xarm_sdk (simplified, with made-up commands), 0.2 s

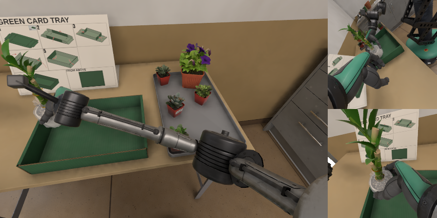R 520 271 914, 11 73 -67, 99 -15 0, 79, tips 15 3 125, 21 99 126, 3 96 126, -13 94 122, -28 95 107. L 484 472 963, 0 -7 -100, 2 100 -7, 37, tips 15 -21 124, 21 -73 126, 4 -73 125, -12 -73 121, -27 -75 109. Base. Head -10 40. Camera 143 -14 1282, 66 -13 -74, -17 -98 2
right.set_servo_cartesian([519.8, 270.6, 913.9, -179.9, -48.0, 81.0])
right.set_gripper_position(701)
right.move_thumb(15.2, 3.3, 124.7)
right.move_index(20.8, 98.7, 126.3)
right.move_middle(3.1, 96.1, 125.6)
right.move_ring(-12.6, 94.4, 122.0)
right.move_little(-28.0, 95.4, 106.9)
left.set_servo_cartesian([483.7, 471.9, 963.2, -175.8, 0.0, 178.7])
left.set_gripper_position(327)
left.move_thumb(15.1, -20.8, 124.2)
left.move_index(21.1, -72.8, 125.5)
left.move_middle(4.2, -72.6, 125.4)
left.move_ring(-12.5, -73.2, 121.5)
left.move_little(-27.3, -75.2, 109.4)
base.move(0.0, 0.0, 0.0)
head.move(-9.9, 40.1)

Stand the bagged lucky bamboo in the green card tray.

right.set_servo_cartesian([521.8, 279.3, 886.3, -179.7, -48.1, 80.8])
right.set_gripper_position(570)
right.move_thumb(17.2, 34.2, 121.7)
right.move_index(19.6, 86.6, 128.3)
right.move_middle(4.1, 87.3, 124.9)
right.move_ring(-12.6, 95.0, 122.0)
right.move_little(-28.0, 95.3, 107.0)
left.set_servo_cartesian([483.3, 471.3, 963.7, -175.8, 0.0, 178.7])
left.move_thumb(15.2, -20.7, 124.2)
left.move_index(21.0, -72.3, 125.6)
left.move_middle(4.2, -73.0, 125.3)
left.move_ring(-12.2, -73.0, 121.4)
left.move_little(-27.3, -75.0, 109.1)
base.move(0.0, -0.1, 0.0)
